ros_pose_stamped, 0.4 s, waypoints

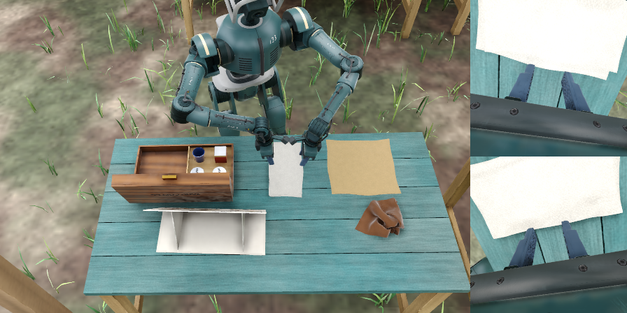R 461 -86 84, 8 19 -98, 92 -39 -1, 40. L 514 32 82, -9 -18 -98, -92 40 1, 43. Base. Camera 1397 -536 1558, -55 17 -82, 36 93 -4
right_pose: {position: {x: 0.4607, y: -0.0863, z: 0.0838}, orientation: {x: -0.828, y: -0.550, z: -0.086, w: 0.060}}
right_gripper: {position: 0.0399}
left_pose: {position: {x: 0.5136, y: 0.0322, z: 0.0817}, orientation: {x: 0.545, y: -0.832, z: 0.052, w: 0.086}}
left_gripper: {position: 0.0427}
base: {forward: 0.0000, left: 0.0000, turn_left: 0.000}

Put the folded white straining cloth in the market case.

right_pose: {position: {x: 0.4604, y: -0.0871, z: 0.0157}, orientation: {x: -0.829, y: -0.549, z: -0.086, w: 0.061}}
right_gripper: {position: 0.0405}
left_pose: {position: {x: 0.5085, y: 0.0227, z: 0.0132}, orientation: {x: 0.548, y: -0.830, z: 0.057, w: 0.084}}
left_gripper: {position: 0.0514}
base: {forward: 0.0000, left: -0.0001, turn_left: 0.000}
